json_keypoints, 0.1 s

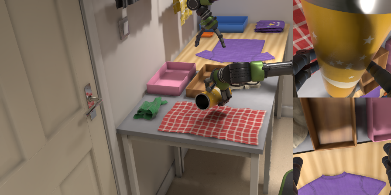R 665 -186 181, -1 0 -100, 100 0 -1, 126, tips 0 -75 146, 12 74 147, -12 74 147. L 499 245 115, 32 -34 -88, 84 -32 43, 64, tips 0 41 145, 12 -40 147, -12 -40 147. Base. Camera 62 1533 849, 46 -76 -47, -88 -46 -11
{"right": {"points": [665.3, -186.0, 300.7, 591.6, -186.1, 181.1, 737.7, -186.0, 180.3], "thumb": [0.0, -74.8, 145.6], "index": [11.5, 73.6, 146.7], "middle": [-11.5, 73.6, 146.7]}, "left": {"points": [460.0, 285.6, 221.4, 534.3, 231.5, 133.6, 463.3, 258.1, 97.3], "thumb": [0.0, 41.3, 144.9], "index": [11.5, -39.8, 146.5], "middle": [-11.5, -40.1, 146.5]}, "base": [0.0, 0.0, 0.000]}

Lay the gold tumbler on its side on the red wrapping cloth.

{"right": {"points": [665.0, -186.2, 300.8, 591.4, -186.3, 181.1, 737.5, -186.2, 180.4]}, "left": {"points": [468.8, 299.5, 213.0, 531.8, 249.5, 117.5, 468.3, 262.8, 93.6], "thumb": [0.0, 16.4, 139.7], "index": [11.5, -17.8, 142.6], "middle": [-11.5, -18.1, 142.6]}}
